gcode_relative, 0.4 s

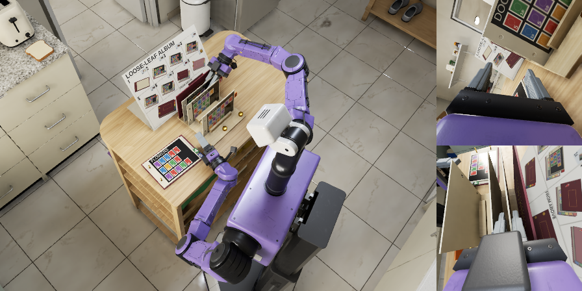R 526 -449 128, 18 74 -64, 97 -25 0, 16. L 431 -212 81, 88 -47 4, -9 -25 -96, 70. Base. Camera 18 495 1453, 21 -45 -87, -88 -47 3

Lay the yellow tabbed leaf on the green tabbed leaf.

T1 G91 G1 X0.0 Y0.0 Z0.0 A0.0 B0.0 C0.0 S0.0
